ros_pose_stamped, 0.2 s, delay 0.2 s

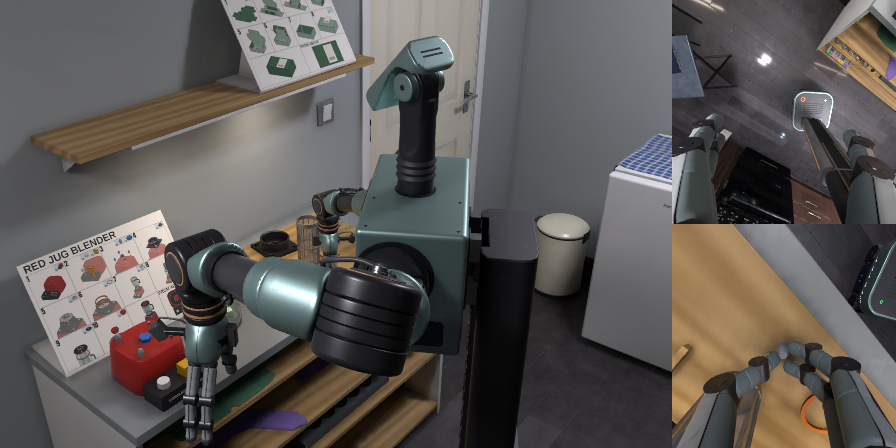R 343 -712 29, 0 1 -100, -29 96 1, 5, tips 0 -13 145, 12 12 147, -12 6 146. L 314 325 445, 0 0 -100, 0 -100 0, 126, tips 0 75 145, 12 -74 147, -12 -74 147. Base. Camera -14 1101 1158, 16 -87 -46, -98 -17 -2
right_pose: {position: {x: 0.3432, y: -0.7122, z: 0.0289}, orientation: {x: 0.149, y: -0.989, z: -0.003, w: 0.000}}
right_gripper: {position: 0.0048}
right_thumb: {thumb_x: 0.0000, thumb_y: -0.0127, thumb_z: 0.1453}
right_index: {index_x: 0.0115, index_y: 0.0120, index_z: 0.1468}
right_middle: {middle_x: -0.0115, middle_y: 0.0064, middle_z: 0.1464}
left_pose: {position: {x: 0.3140, y: 0.3253, z: 0.4454}, orientation: {x: -1.000, y: 0.000, z: 0.001, w: 0.001}}
left_gripper: {position: 0.1261}
left_thumb: {thumb_x: 0.0000, thumb_y: 0.0751, thumb_z: 0.1454}
left_index: {index_x: 0.0115, index_y: -0.0741, index_z: 0.1465}
left_middle: {middle_x: -0.0115, middle_y: -0.0741, middle_z: 0.1465}
base: {forward: 0.0000, left: 0.0000, turn_left: 0.000}

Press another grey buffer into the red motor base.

right_pose: {position: {x: 0.3554, y: -0.6893, z: 0.0536}, orientation: {x: 0.144, y: -0.989, z: 0.016, w: -0.012}}
right_gripper: {position: 0.0000}
right_thumb: {thumb_x: 0.0000, thumb_y: -0.0083, thumb_z: 0.1442}
right_index: {index_x: 0.0115, index_y: 0.0070, index_z: 0.1451}
right_middle: {middle_x: -0.0115, middle_y: 0.0060, middle_z: 0.1457}
left_pose: {position: {x: 0.3139, y: 0.3251, z: 0.4455}, orientation: {x: -1.000, y: 0.000, z: 0.001, w: 0.001}}
